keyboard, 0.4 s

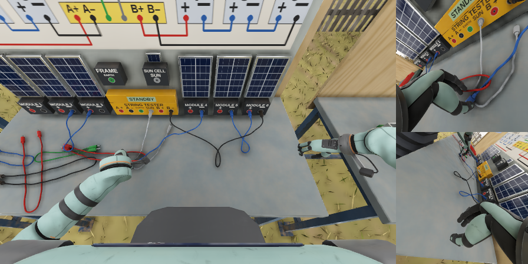R 407 542 277, 6 99 13, -91 0 42, 27, tips 12 19 104, 18 59 105, 3 59 105. L -271 598 269, 3 100 8, 62 4 -79, 26, tips 12 -20 104, 18 -58 105, 3 -59 105. Base. Head 0 54. Camera 632, 0 82 57, 100 0 0

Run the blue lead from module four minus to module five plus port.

R> a1 x1 L> f15 e1 l1 x1
